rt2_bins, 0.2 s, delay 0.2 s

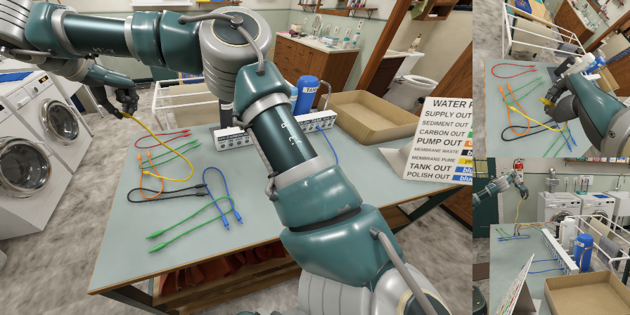R 639 -53 1151, 6 4 -100, 48 -88 0, 9, tips 15 36 123, 23 59 125, 6 59 124, -10 43 56, -22 42 51. Base. Head -36 43. Camera 121 -51 1380, 59 -43 -68, -59 -81 0

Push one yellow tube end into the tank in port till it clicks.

0 128 128 128 128 128 128 255 128 128 128 128 128 128 128 128 128 128 128 128 128 128 128 128 128 128 128 128
